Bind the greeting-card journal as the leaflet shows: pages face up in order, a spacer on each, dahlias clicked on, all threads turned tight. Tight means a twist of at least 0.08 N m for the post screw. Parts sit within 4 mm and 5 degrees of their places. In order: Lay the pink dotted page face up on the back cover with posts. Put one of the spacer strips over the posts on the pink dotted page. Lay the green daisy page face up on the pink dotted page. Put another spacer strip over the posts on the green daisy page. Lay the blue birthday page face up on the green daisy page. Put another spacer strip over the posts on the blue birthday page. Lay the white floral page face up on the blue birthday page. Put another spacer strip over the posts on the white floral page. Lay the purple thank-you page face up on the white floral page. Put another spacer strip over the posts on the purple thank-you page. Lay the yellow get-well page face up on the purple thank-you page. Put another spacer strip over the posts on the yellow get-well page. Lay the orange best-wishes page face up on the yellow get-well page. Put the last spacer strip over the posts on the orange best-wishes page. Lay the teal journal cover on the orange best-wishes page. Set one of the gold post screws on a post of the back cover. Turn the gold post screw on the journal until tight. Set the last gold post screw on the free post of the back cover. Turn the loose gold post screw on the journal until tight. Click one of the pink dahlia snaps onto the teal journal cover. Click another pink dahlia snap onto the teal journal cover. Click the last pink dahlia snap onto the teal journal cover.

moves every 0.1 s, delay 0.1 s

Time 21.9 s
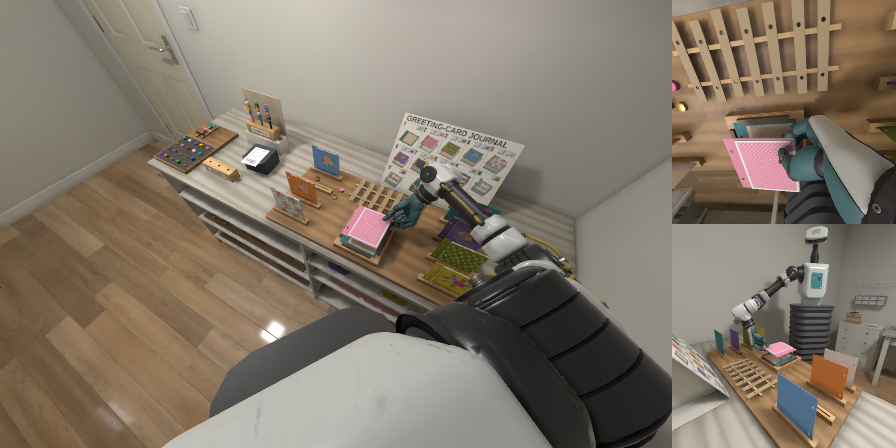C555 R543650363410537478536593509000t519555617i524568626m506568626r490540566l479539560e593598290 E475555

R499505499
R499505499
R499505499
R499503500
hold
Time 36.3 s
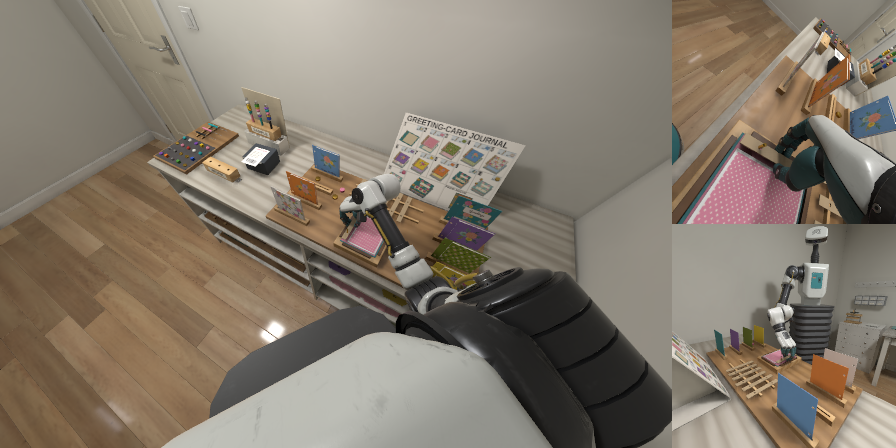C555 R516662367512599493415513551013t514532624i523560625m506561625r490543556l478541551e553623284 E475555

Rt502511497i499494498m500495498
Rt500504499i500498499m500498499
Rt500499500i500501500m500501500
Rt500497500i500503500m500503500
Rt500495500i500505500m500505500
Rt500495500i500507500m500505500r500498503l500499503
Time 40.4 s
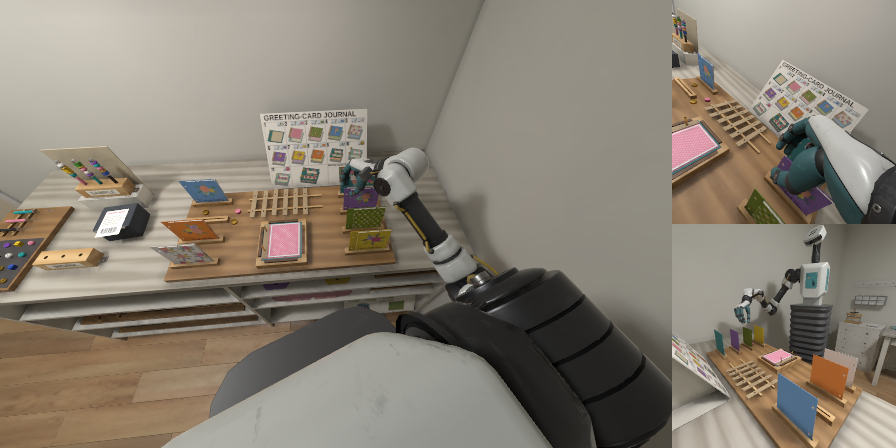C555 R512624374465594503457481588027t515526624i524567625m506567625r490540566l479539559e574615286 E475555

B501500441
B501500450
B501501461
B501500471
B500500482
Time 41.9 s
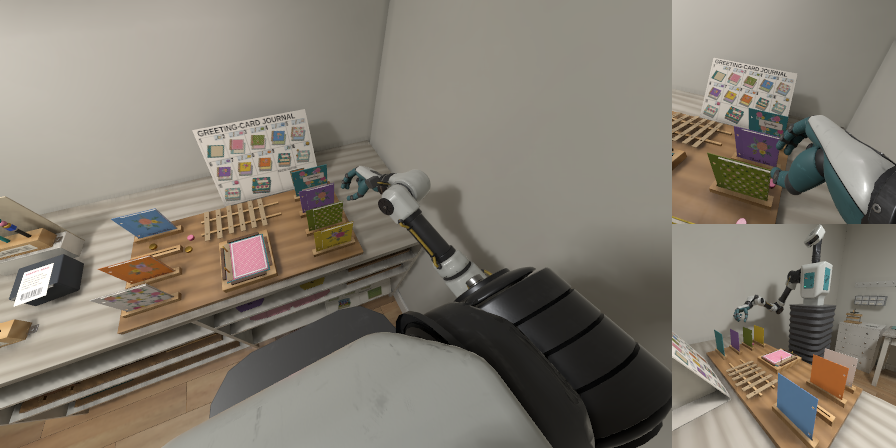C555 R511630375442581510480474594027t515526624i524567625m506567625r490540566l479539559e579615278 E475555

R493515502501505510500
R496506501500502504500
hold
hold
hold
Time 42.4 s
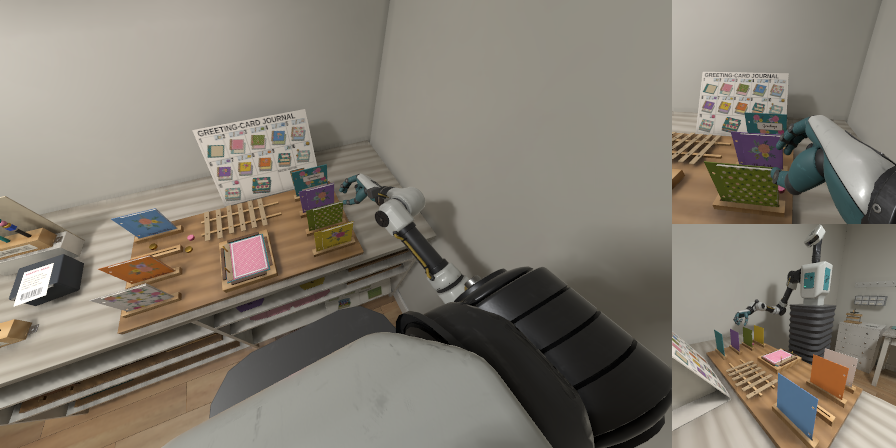C555 R509635376434573514489472595027t515526624i524567625m506567625r490540566l479539559e576619272 E475555

R499499499
R496503497501500500500t500502500m500499500
R490512494t501508498i499496499m500496499r500500499l500500499
R486519491501501501500t500502500i499499500m500499500r499500500l500499500
R484522490502501501500t500508498i499496499m500496499r500500498l500500499
R486520489t500499500i500501500m500499500r500500501l500500501
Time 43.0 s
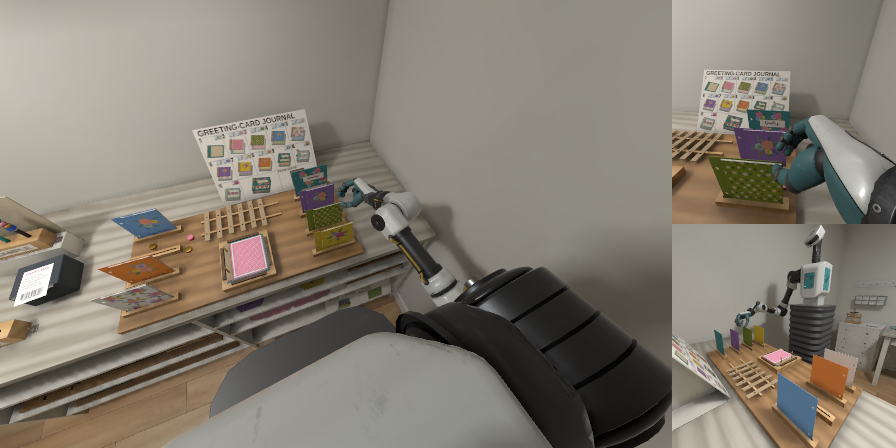C555 R507639374433573515489471595019t516531623i523565625m506565625r490540565l479539559e571622269 E475555

R490516489t500507499i500496500m500496499r500500499l500501499
R494510491t500498501i500501501m500500501r500500501l500500501
Rt500505499i500497499m500497499r500500499l500500499
Rt499495502i500501501m500502501r500500501l500500501
Ri501501500
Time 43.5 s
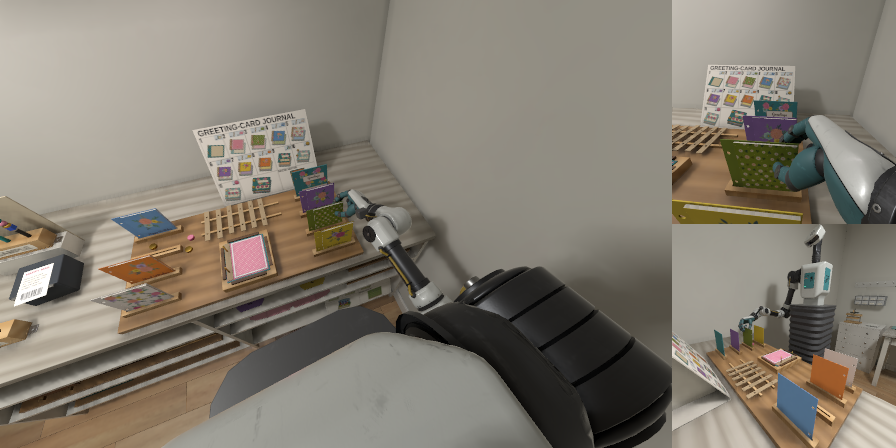C555 R503646370433572517490469595015t515534623i523564625m506563625r490540565l478539559e565625264 E475555

R499499499
Rt501506500
Rt503519494
Rt504520493
Rt504519492
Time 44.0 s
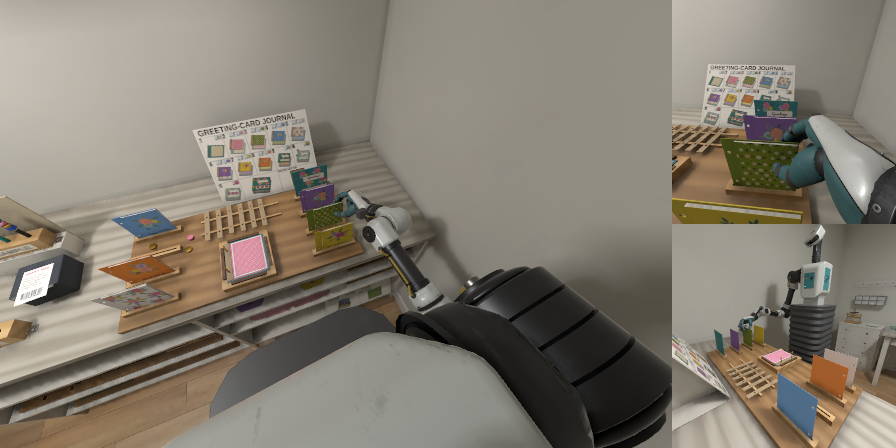C555 R503646370433572517490469595013t516537624i524565625m506565626r490540566l478539560e564625264 E475555

Rt503514494
Rt502513494
Rt502514492
Rt501514492i499497500
hold
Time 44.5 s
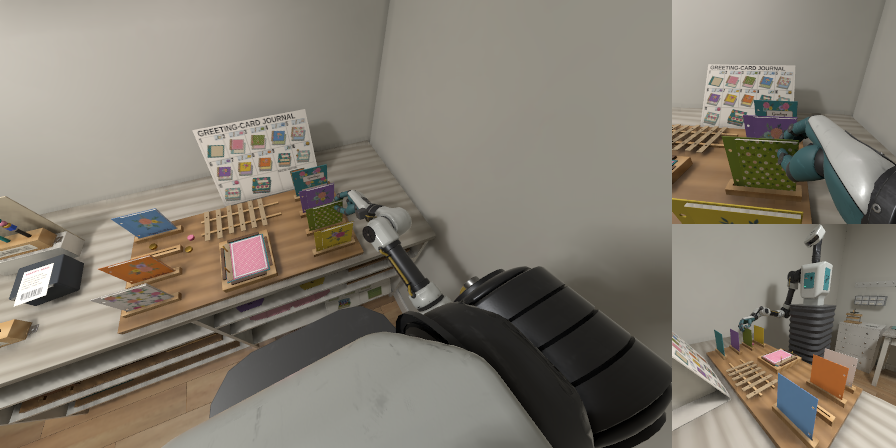C555 R503646370433572517490469595000t519555617i525568626m506567626r490540566l478539560e564625264 E475555

Ri499494499
Rt501510494m500496499
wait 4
R500499500
hold
hold
hold
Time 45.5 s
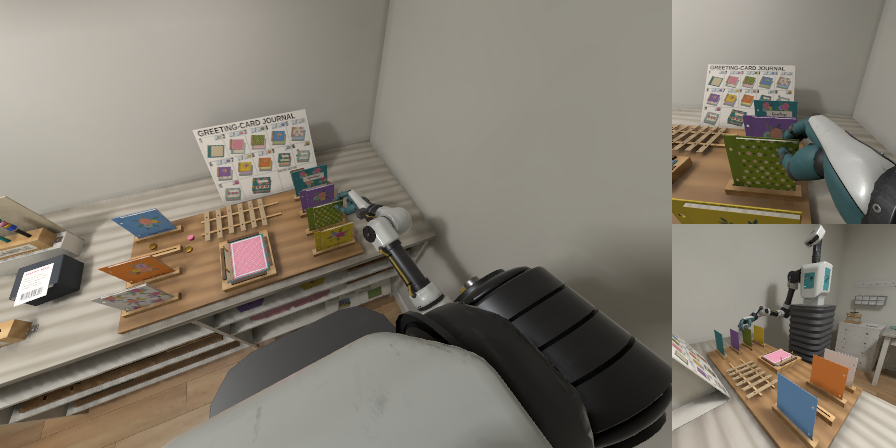C555 R503646370433572517490469595000t519556617i524569626m507568626r490540566l478539560e565625264 E475555

R499489500
R499478500
R499469500498500501500
R499466500494500502500
R500459500486500504500
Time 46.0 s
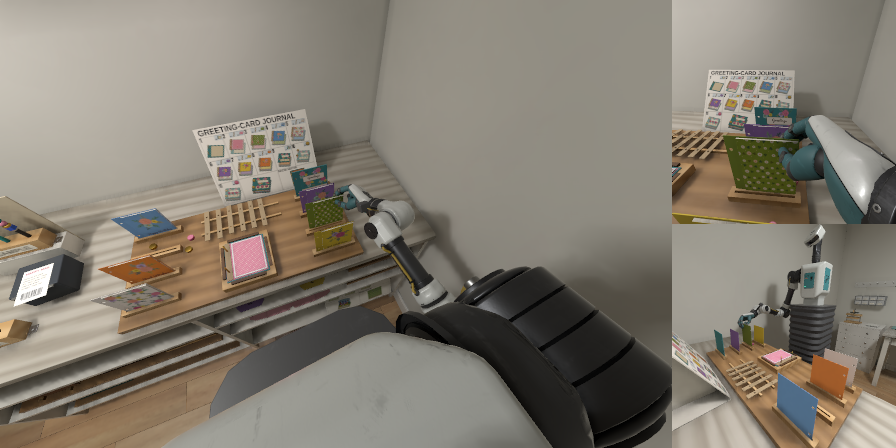C555 R503638370432572515490471595000t519556617i524569626m507568626r490540566l478539560e567624265 E475555

R500451499479500506500
R500443497475501507500
R499441495474502506500
R500443491473503503500
R502449486472505501500
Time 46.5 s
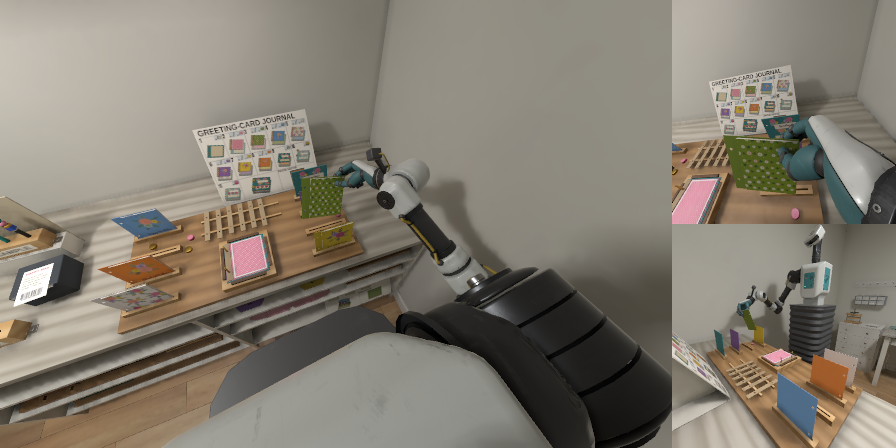C555 R503614368425566492494505600000t519557616i524569626m507568626r490540566l478539560e578615281 E475555

R504463482474506498500
R505475480478506496500
R504488485486504496500
hold
hold
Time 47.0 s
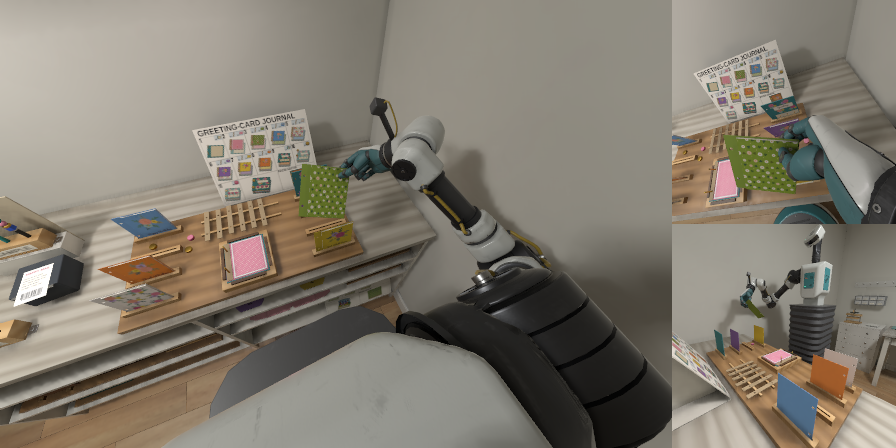C555 R505601360426563477503538592000t519557616i524569626m507568626r490540566l478539560e588601294 E475555

hold
hold
hold
R497498500
hold
hold
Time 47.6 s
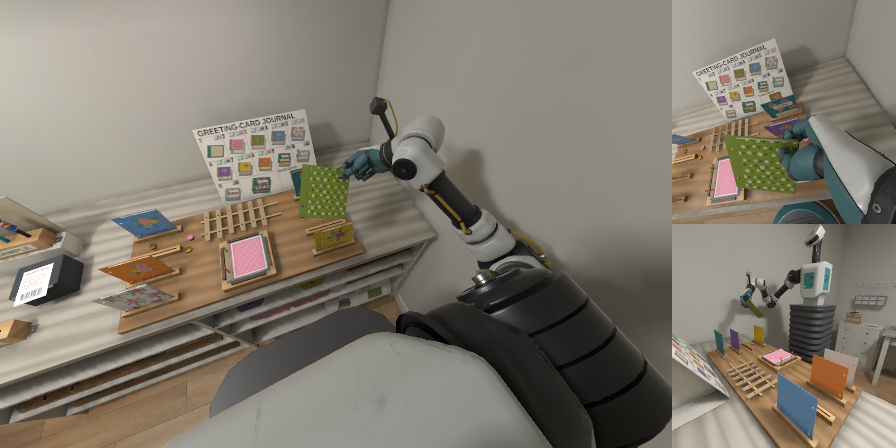C555 R505601360426563476503538592000t519557616i524569626m507568626r490540566l478539560e587601294 E475555

hold
hold
R498499499 B500500505
B500501515
B501502526
B501503537
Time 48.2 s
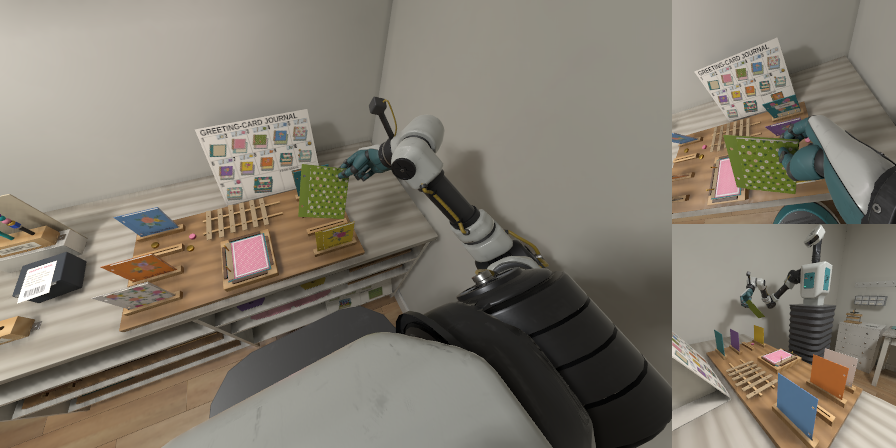C555 R505601360426563476503538592000t519557616i524569626m507568626r490540566l478539560e587601295 E475555

B502504548
B502504557
B502505564
B502506571
B502506577
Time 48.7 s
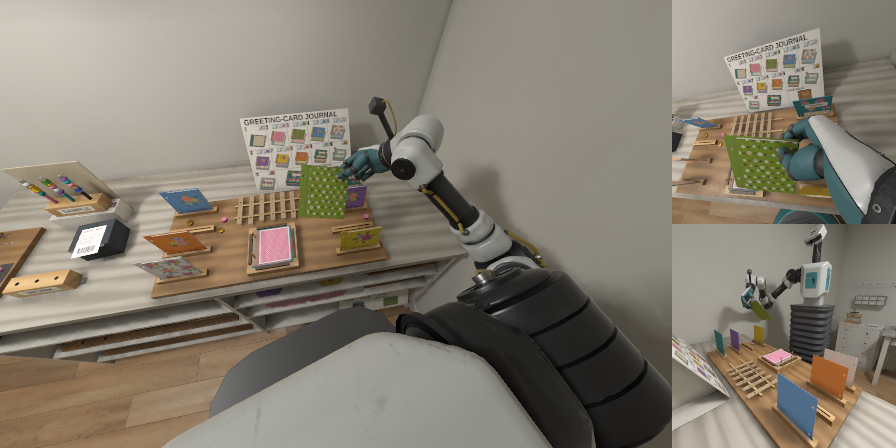C555 R505601360426563476503538592000t519557616i524569626m507568626r490540566l478539560e587602294 E475555

B502506580
B502506583
B502506583
B502506582
B503506580
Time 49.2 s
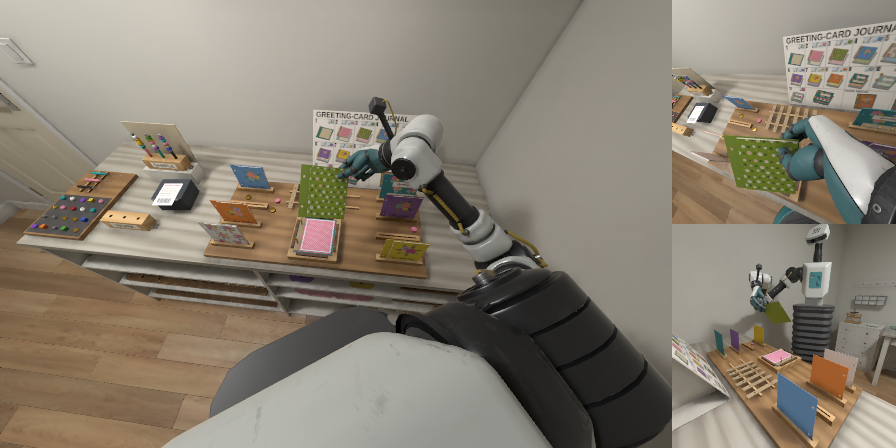C555 R505601360426563476503538592000t519557616i524569626m507568626r490540566l478539560e587602294 E475555

B502506575
B502505568
B502505562
B502504554
B501504544
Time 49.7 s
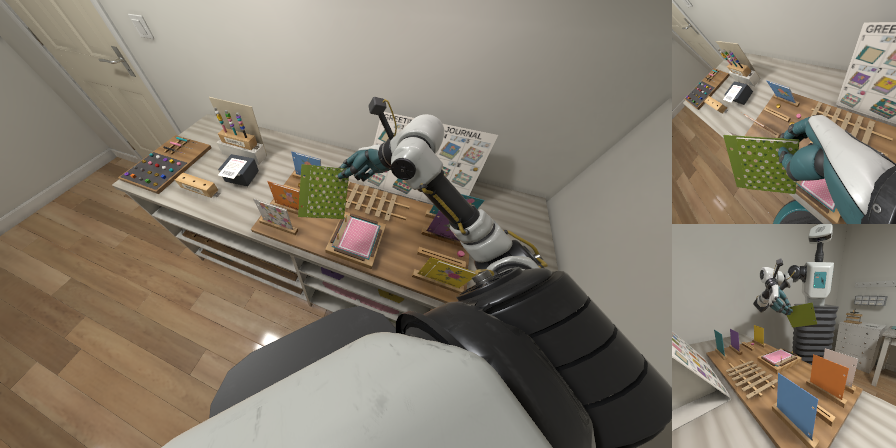C555 R505601360426563476503538592000t519557616i524569626m507568626r490540566l478539560e587602294 E475555

B501502533
B501501522
B500501512
hold
hold
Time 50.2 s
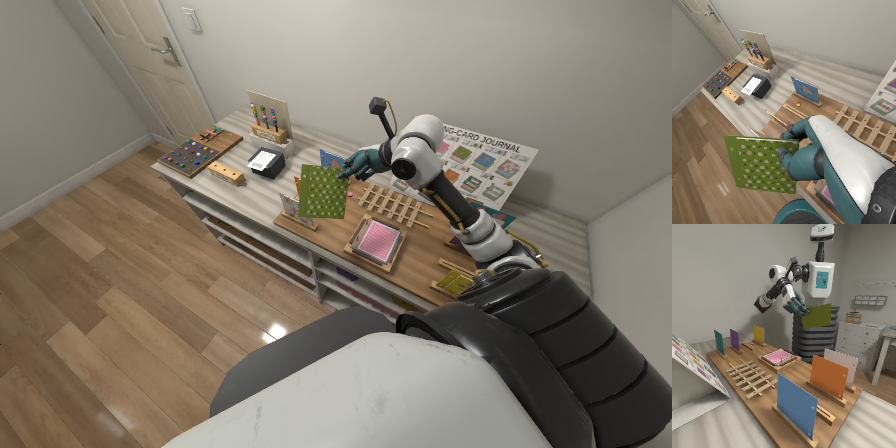C555 R505601360426563476503538592000t519557616i524569626m507568626r490540566l478539560e587601294 E475555

hold
hold
hold
R507507501494502498500
R517516501487505496500
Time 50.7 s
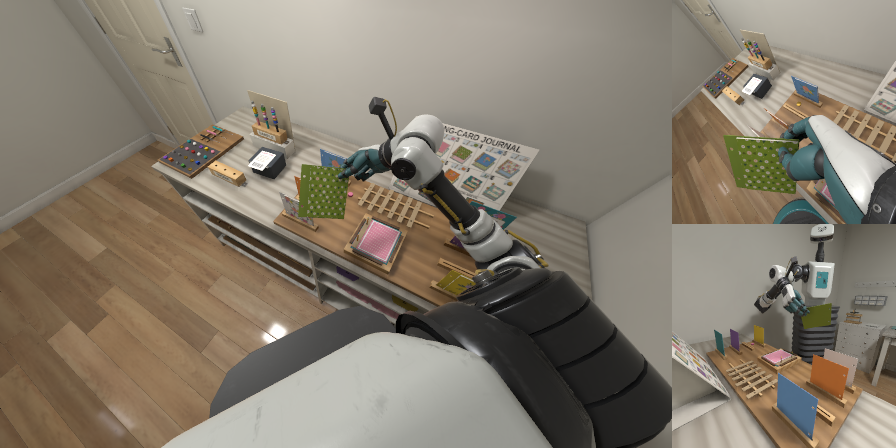C555 R505601360426563476503539592000t519557616i524569626m507568626r490540566l478539560e587601294 E475555

R530526502478508494500
R538533502473510494500
R546538502470512494500
R550540501469514495500
R552541499469516496500
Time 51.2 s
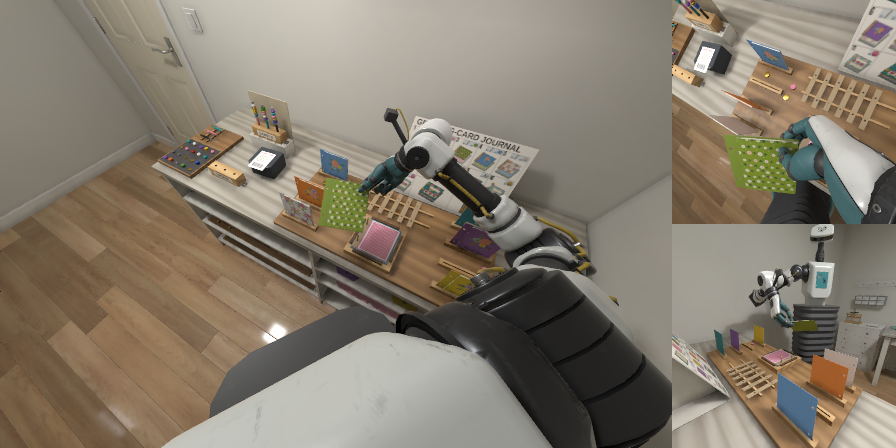C555 R522616360426557463520570568000t519557616i524569626m507568626r490540566l478539560e596591294 E475555

R553542497470517497500
R552543495473517498500
R549544494476516499500
R537542495482513500500
R524538496488509500500
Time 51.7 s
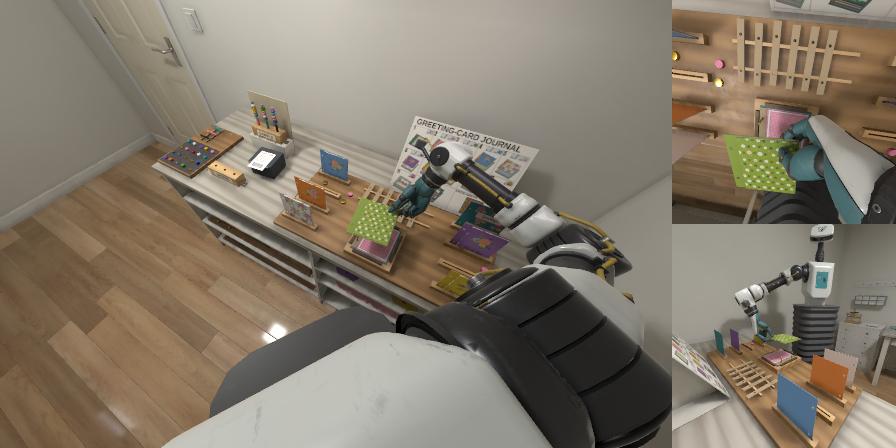C555 R546636359417541462534591523000t519557616i524569626m507568627r490540566l478539560e602585292 E475555

R511533497
R503527498
R498516499500500499500
hold
hold
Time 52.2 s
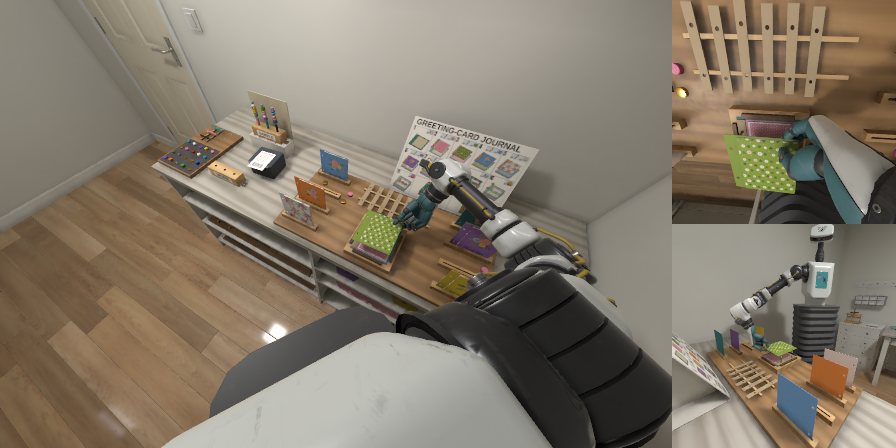C555 R550649358415538464535593514000t519557616i524569626m507568627r490540566l478539560e596594290 E475555

hold
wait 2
R500498499
hold
R500498500
hold
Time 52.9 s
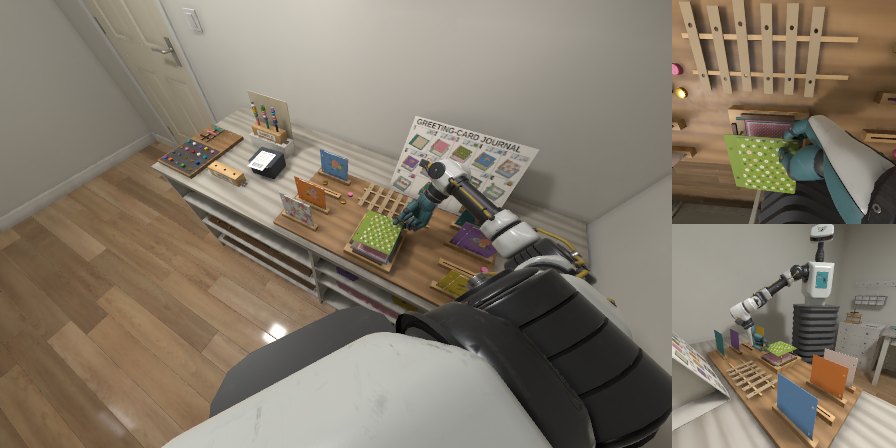C555 R551649358415538464535592514000t519557616i524569626m507568627r490540566l478539560e596594290 E475555

hold
hold
R500500499500501499500
R500501498499502498500
R500502498
R499503498
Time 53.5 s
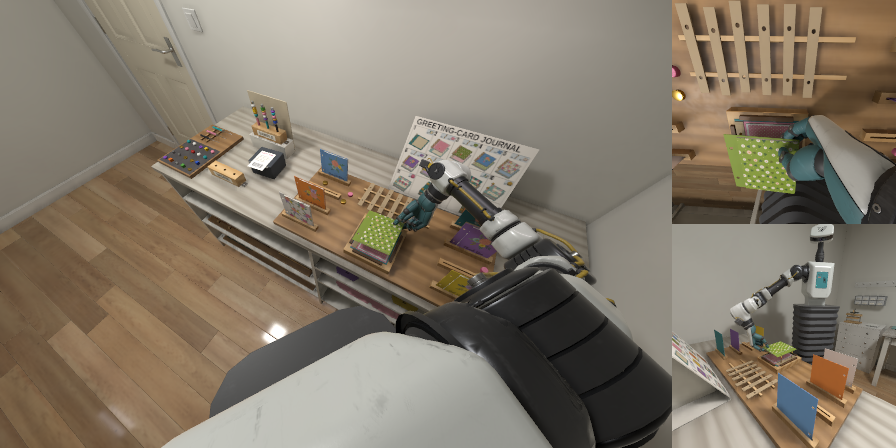C555 R551650358415539465537592513000t519557616i524569626m507568627r490540566l478539560e596594290 E475555

R499504499
R499505500
R499505500
R498505499
R499503499
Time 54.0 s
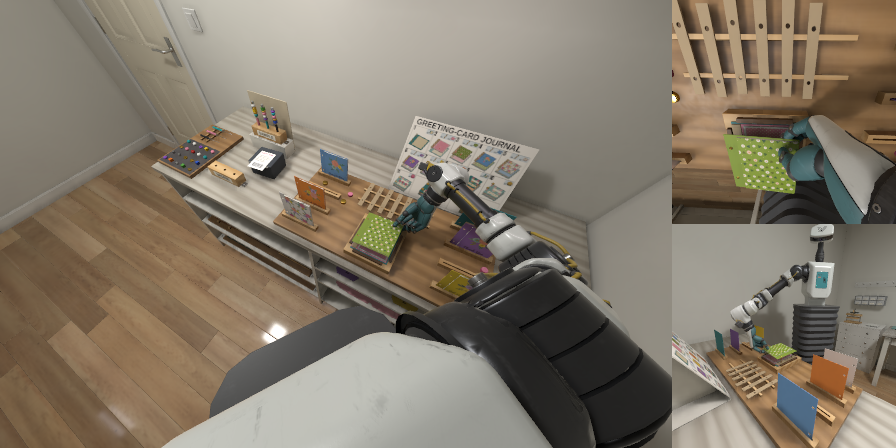C555 R551653358415539465537592512000t519557616i524569626m507569627r490540566l478539560e595596290 E475555

hold
hold
hold
R498503500499500498500
R498507500498500496500
R496506501496500492500
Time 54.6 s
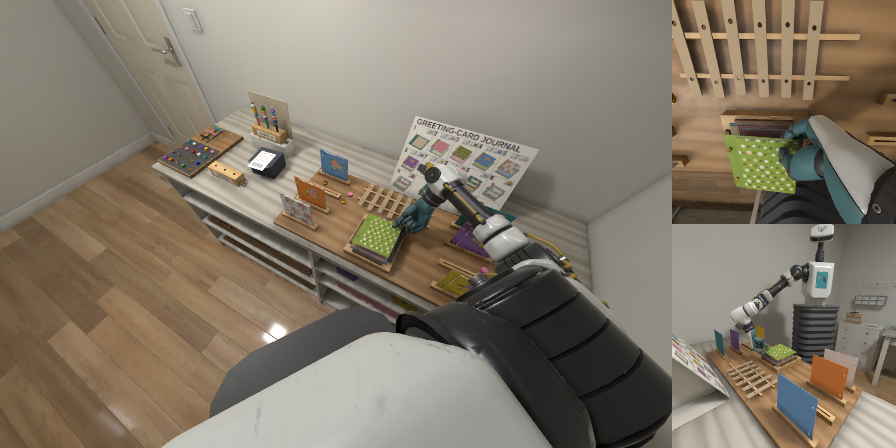C555 R551655358415540465538592512000t519557616i524569626m507569627r490540566l478539560e593597290 E475555

R495502501495500489500
R495499501496500491500
hold
hold
hold
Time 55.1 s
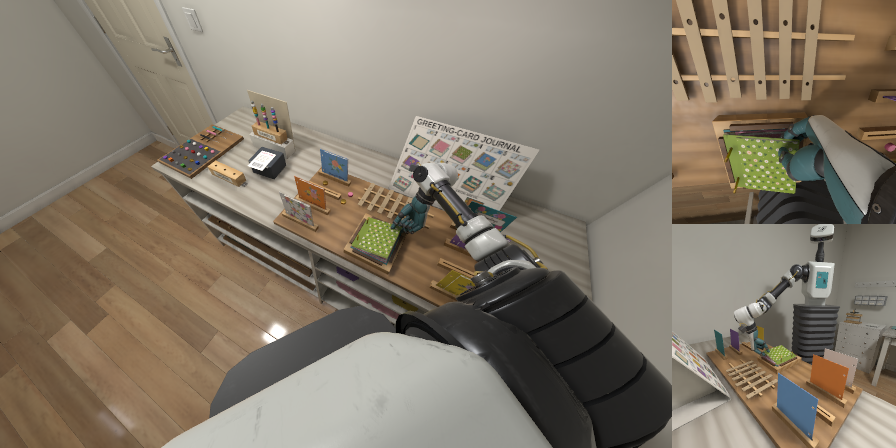C555 R550657358420547463549587507000t519557616i524569626m507569627r490540566l478539560e587603292 E475555

hold
hold
Rt498486505i500499500m500499500
Ri500499500m500499500
Rt499485505i500501500m500500499
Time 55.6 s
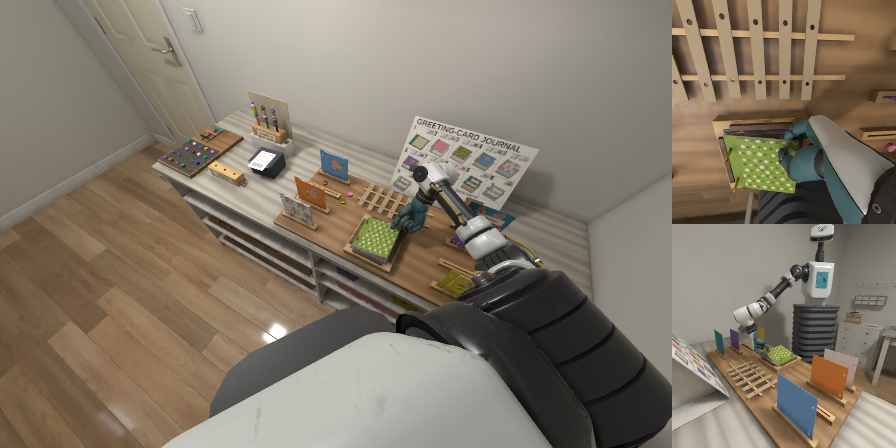C555 R550656358420547463548587507002t518551619i524568626m507568627r490540566l478539560e586603293 E475555

Rt499486503i500501500m500501500
Rt498488502
Rt498492501
Rt499497500
hold
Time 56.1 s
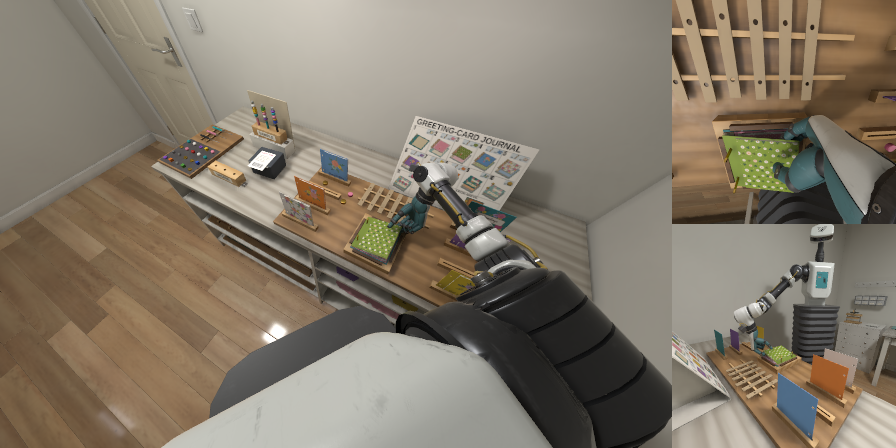C555 R550656358420547463548587507022t515533623i524569626m507569627r490540566l478539560e586603293 E475555

Rt500501500
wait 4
R499499499
hold
hold
R505499490
R510499481
R514499475
R514499475
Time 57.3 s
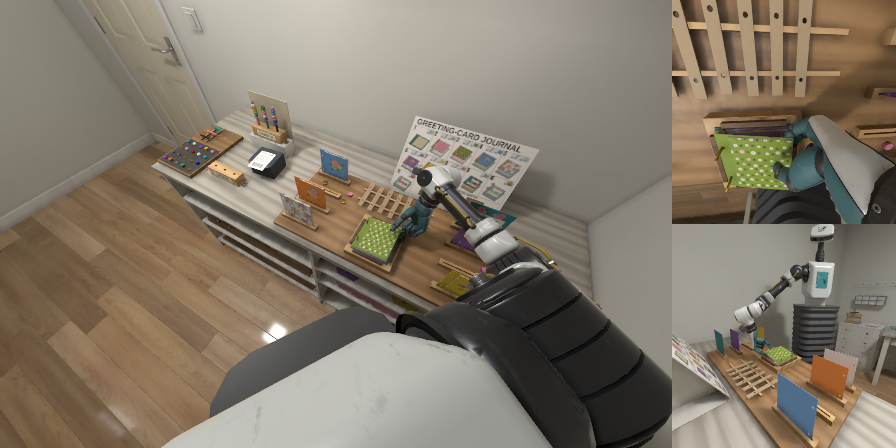C555 R552657354420547463549587507021t516534623i524569626m507569627r490540566l478539560e591601290 E475555

R513494476
R511487480
R508477485
R506472490t499498501
R502478495t499497501
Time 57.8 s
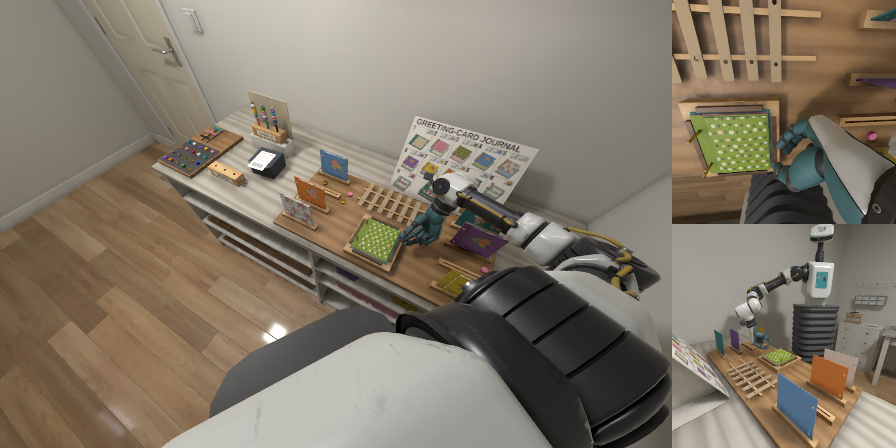C555 R557652345420547463548587507021t516534623i524569626m507569627r490540566l478539560e606584285 E475555

R500489498t499497501
Rt499497501
hold
hold
R500498507506493502500t501497500i499497499m500498499
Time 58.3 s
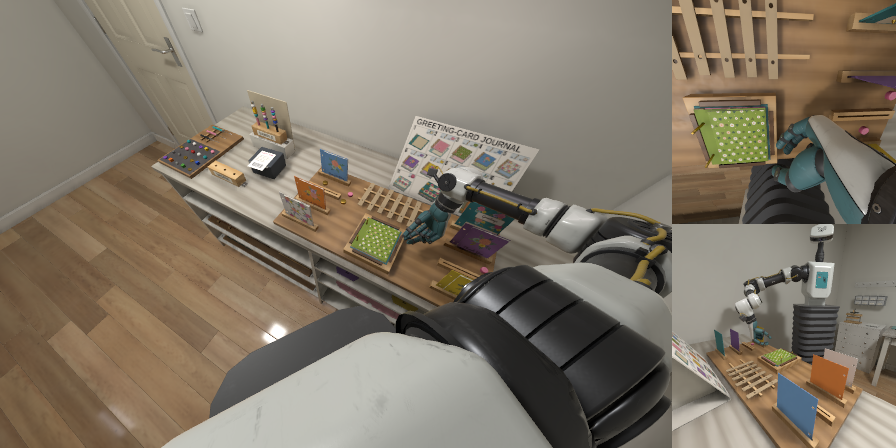C555 R558648344420547463548587507025t514529625i524569626m507569627r490540566l478539560e610572287 E475555

R500499515513484504500t501498500
R500499524522475505500
R500500530527469505500
R500500535530464505500
R498501536531462504500
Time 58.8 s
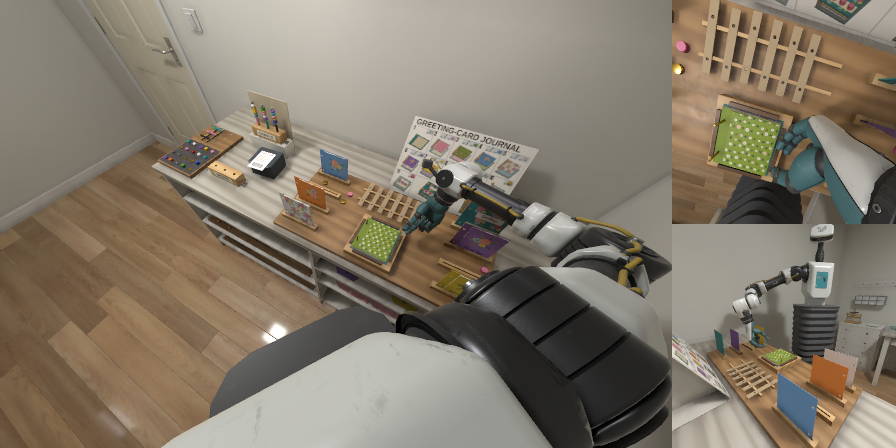C555 R559648353432555452533582546025t515527625i523567625m507567626r490540566l478539560e607580287 E475555

R497501536531461503500
R497501536531461502500
R497501536530461501500
R497501535530461500500
R496502535530460499500
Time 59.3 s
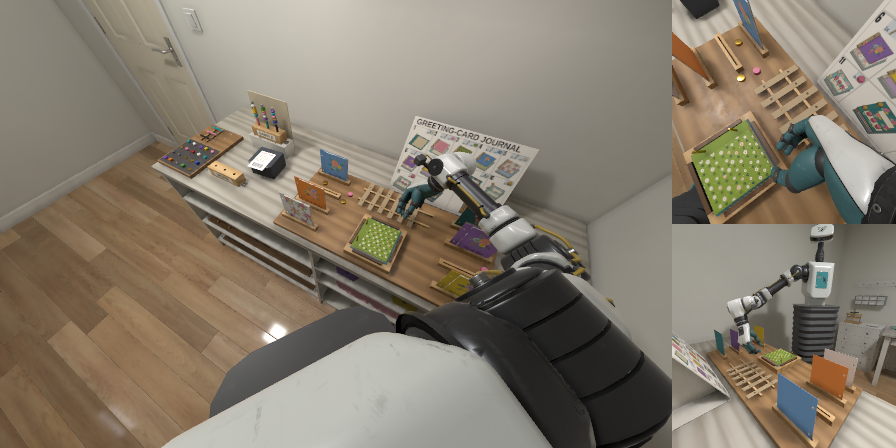C555 R560650370463578450485548586025t515527625i523567625m507567626r490540566l478539560e595594292 E475555

R496503534531460498500
R495505534531459497500
R496507533531460496500
R496512531529462495500
R496517527526466495500
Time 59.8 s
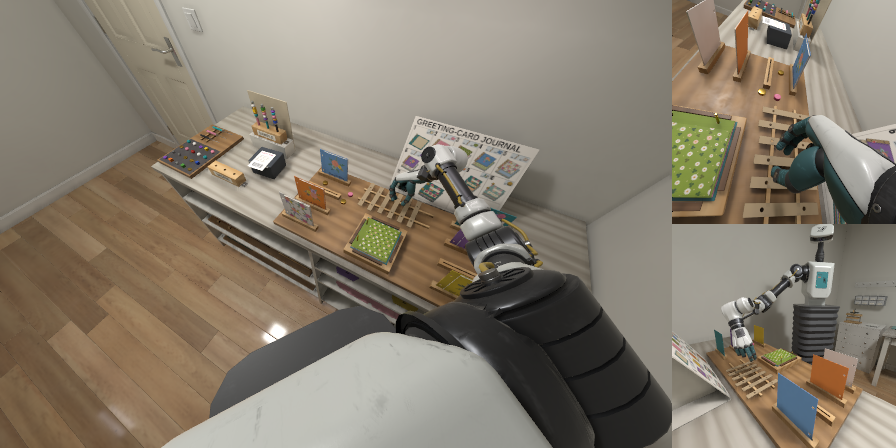C555 R560654388492598480431509572025t515527625i523567625m507567626r490540566l478539560e583599301 E475555

R497523517518476496500
R498524508510487497500
R500517501
hold
R500499498501500500500
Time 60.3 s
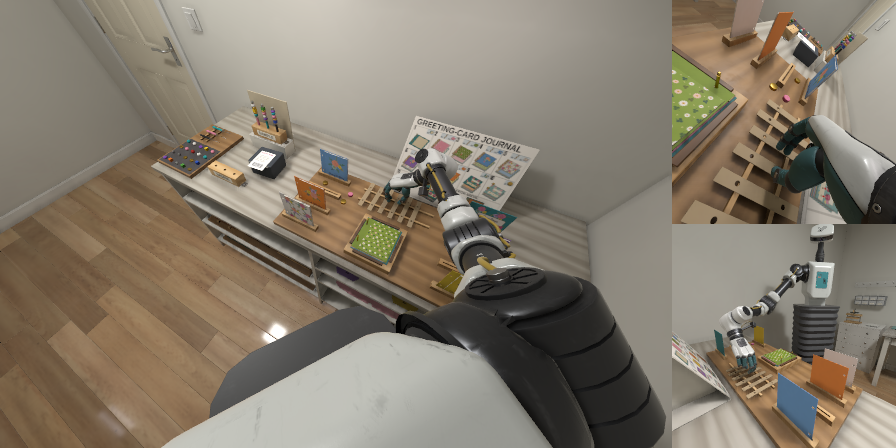C555 R560664395500600499414500550025t515527625i523567625m507567626r490540566l478539560e572601308 E475555

hold
hold
R502503497
R504508496
R503510496
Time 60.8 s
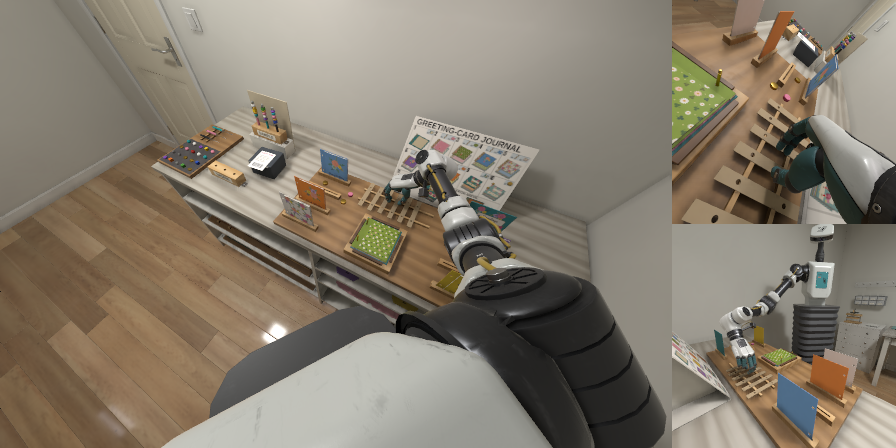C555 R560665395500600500414500550025t515527625i523567625m507567626r490540566l478539560e572601308 E475555

R500507498501500500500
R497503500
R495500501
R495498501
hold
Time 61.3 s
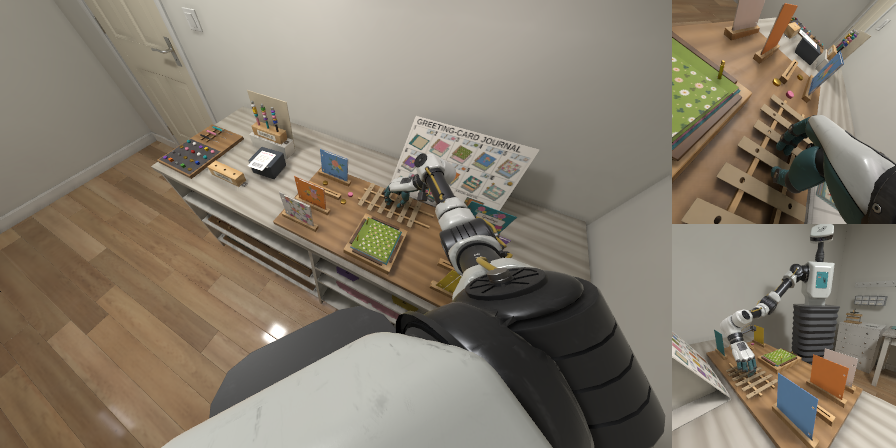C555 R560669395500600500414499550025t515527625i523567625m507567626r490540566l478539560e571601309 E475555

R501498498
R502500497
R503502497
R501503498
hold
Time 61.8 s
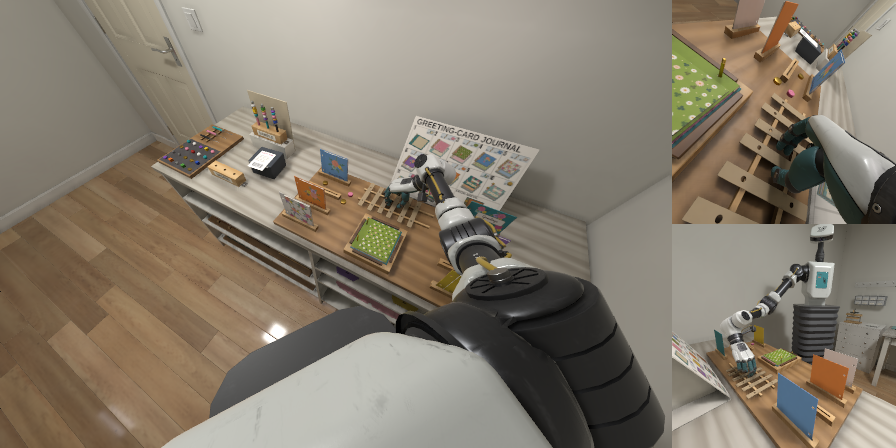C555 R561670395500600500414499550025t515527625i523567625m507567626r490540566l478539560e570601309 E475555

R499500498
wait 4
Rm499502500
Rt500505500i500496500m500495500
hold
R499498499499500499500t500505500i500496500
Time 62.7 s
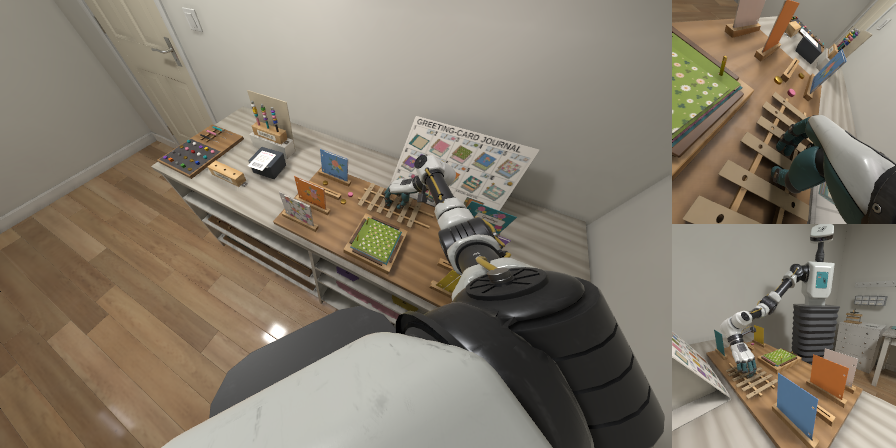C555 R561670395500600500414499550023t515528625i523566625m506566625r490540566l478539560e570601309 E475555

R499498499t500505500i500496500m500495500
Rt500500499i500496500m499500500
Rt500504499i500499500m500499499
Rt501510497i499498499m500496498r500500498l501500499
Rt501516495i499495498m500493497r500500497l501500497
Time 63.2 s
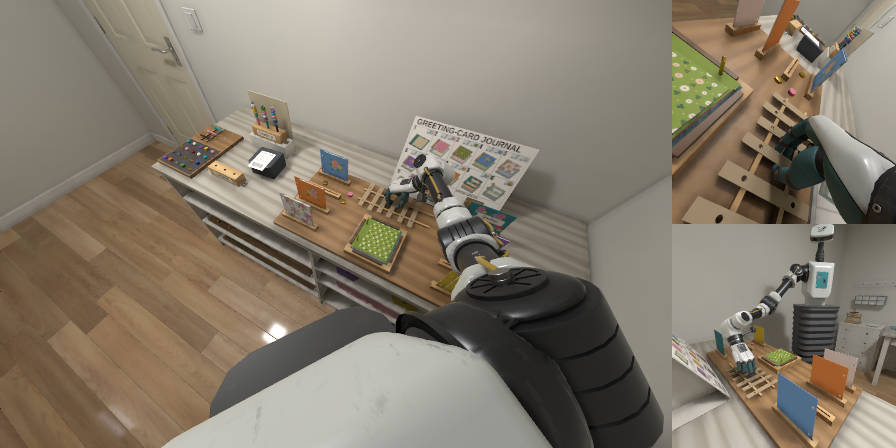C555 R561670395500600500414501550016t515531625i524561626m506562625r490540566l478539560e569601310 E475555

R499492499t501517495i499493498m499492497
R499481499r500500497l501500497
R495470495t501515495i499492497r500500497
R488465488498499499500l500500498
R476466477496499497500r500500497l500500498
